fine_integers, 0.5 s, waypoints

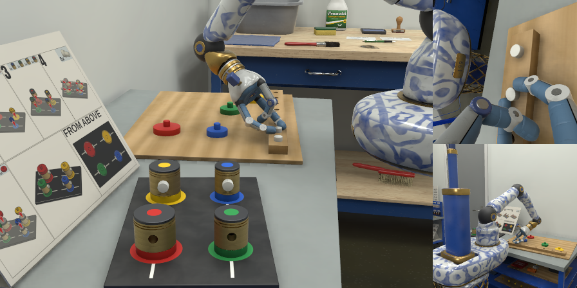R 388 14 50, -70 41 -58, 50 -30 -81, 31, tips 0 29 102, 18 10 146, -18 10 147. Base. Camera 314 1125 399, 18 -92 -34, -98 -19 0
38757,1421,5006,-19580,-11203,5825,3055,0,2878,10183,1828,989,14638,-1772,986,14682,0,0,0

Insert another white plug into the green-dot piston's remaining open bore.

38730,1428,4964,-19615,-11180,5857,2302,0,2869,10189,1173,951,14750,-1170,722,14666,-2,47,0
